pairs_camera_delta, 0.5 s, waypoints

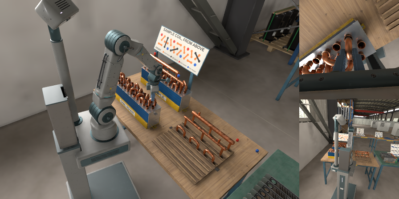R 19 -10 1418, -7 77 63, 14 63 -76, 15. Base. Camera 1097, 6 -77 -64

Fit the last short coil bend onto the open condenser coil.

position x=+0 y=+7 z=+7 rotation rx=+0.0 ry=+0.0 rz=+0.0 grip=-15 | base forward=+0 left=+0 turn_left=+0.0
